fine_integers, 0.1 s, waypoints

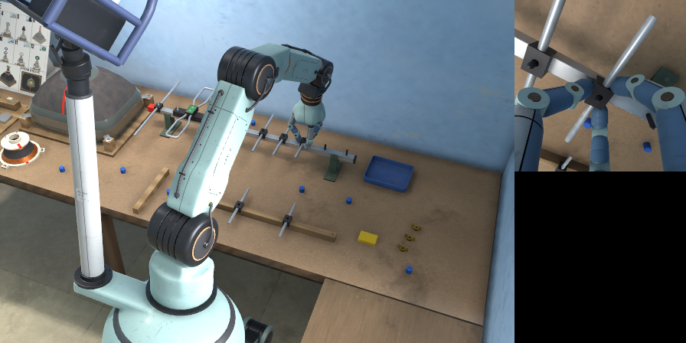R 539 -94 815, 1 6 -100, 1 -100 -6, 22, tips 0 -16 146, 18 10 147, -18 10 147. Base. Camera -751 -471 1915, 68 28 -68, 38 -92 0
53944,-9390,81528,-30808,-141,-170,2219,0,-1643,14648,1759,994,14689,-1818,979,14688,0,0,0

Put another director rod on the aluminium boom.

53941,-9382,81155,-30696,-201,-86,817,0,-1382,14544,1316,850,14541,-1358,848,14540,-4,42,6
